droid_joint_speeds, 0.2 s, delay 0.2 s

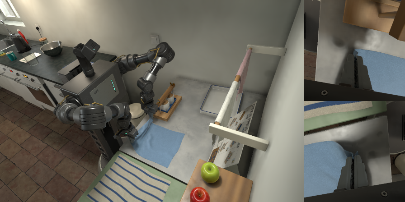R joints 116 10 -123 132 -52 3 115, 369 -118 80, -2 0 -100, -100 0 2, 3. L joints 113 12 -119 131 -57 3 114, 373 115 77, -2 0 -100, 100 0 -2, 3. Torso joints 669. Base. Camera 968 -583 1026, -47 59 -66, 84 52 -14

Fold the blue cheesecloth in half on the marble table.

[0.06, 0.02, 0.00, -0.26, -0.04, 0.31, -0.23, 0.95, 0.08, 0.05, -0.01, -0.23, 0.00, 0.28, -0.23, 0.95, 0.000, 0.000, 0.000, 0.00]
